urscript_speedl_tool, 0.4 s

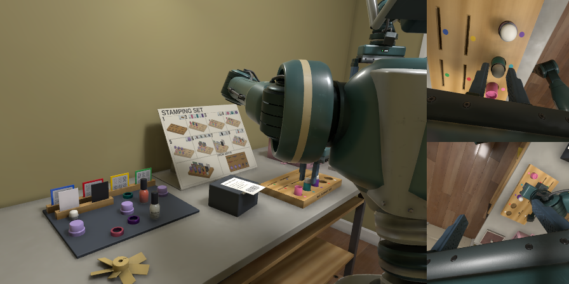R 464 35 855, 0 100 0, -100 0 9, 110. L 339 346 939, 0 100 1, 71 0 -70, 31. Base. Camera 414, 1 24 97, 100 -5 0

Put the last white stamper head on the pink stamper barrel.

speedl(in_tool([0.000, 0.000, 0.000, 0.00, 0.00, 0.00]), a=5) # right
rq_move(0) # right
speedl(in_tool([-0.005, -0.003, -0.040, 0.00, 0.00, 0.00]), a=5) # left
rq_move(184) # left
set_base([0.000, 0.000, 0.000])
